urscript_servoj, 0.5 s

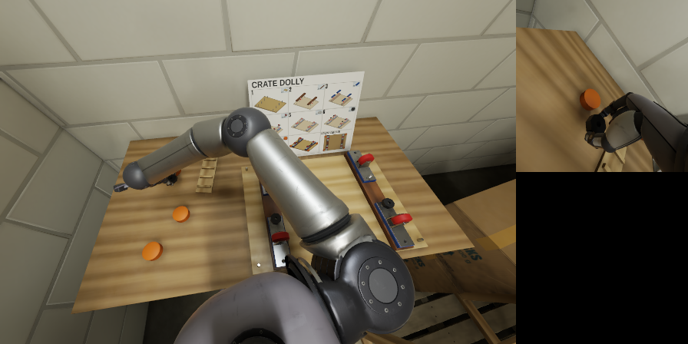R joints 104 -7 59 79 -107 -70 109, 527 133 58, 0 0 -100, 96 -29 0, 16, tips 13 19 104, 12 58 105, 6 37 55, -8 34 50. Torso joints 734. Base. Head -23 57. Camera 116 -27 593, 50 -21 -84, -39 -92 0
servoj([1.8188, -0.1201, 1.0339, 1.3743, -1.8744, -1.2205, 1.9104])
rq_move(204)
set_thumb([0.013, 0.019, 0.104])
set_index([0.012, 0.058, 0.105])
set_middle([0.006, 0.037, 0.055])
set_ring([-0.008, 0.034, 0.050])
set_torso([0.734])
set_base([0.000, 0.000, 0.0000])
set_head([-0.3982, 0.9994])

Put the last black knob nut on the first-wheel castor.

servoj([2.0990, 0.4402, 1.0195, 1.9753, -1.9253, -1.1565, 1.7552])
rq_move(252)
set_thumb([0.014, 0.032, 0.101])
set_index([0.015, 0.045, 0.101])
set_middle([0.006, 0.038, 0.053])
set_ring([-0.008, 0.035, 0.048])
